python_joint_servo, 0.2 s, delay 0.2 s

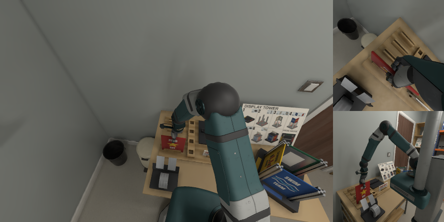R joints -36 42 111 27 26, 391 271 164, -59 -10 -80, 79 13 -60, 0, tips 20 63 113, 23 72 91, 5 75 96. Torso joints 789. Base. Head 18 50. Camera 13 197 937, 61 20 -77, 30 -95 0
arm.servo_j([-0.620, 0.740, 1.930, 0.473, 0.454])
arm.gripper.move(0.000)
arm.move_thumb(0.020, 0.063, 0.113)
arm.move_index(0.023, 0.072, 0.091)
arm.move_middle(0.005, 0.075, 0.096)
torso.move(0.789)
base.move(0.000, 0.000, 0.000)
head.move(0.310, 0.872)

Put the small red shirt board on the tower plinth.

arm.servo_j([-0.614, 0.608, 1.957, 0.577, 0.443])
arm.move_thumb(0.022, 0.072, 0.105)
arm.move_index(0.023, 0.071, 0.091)
arm.move_middle(0.005, 0.074, 0.097)
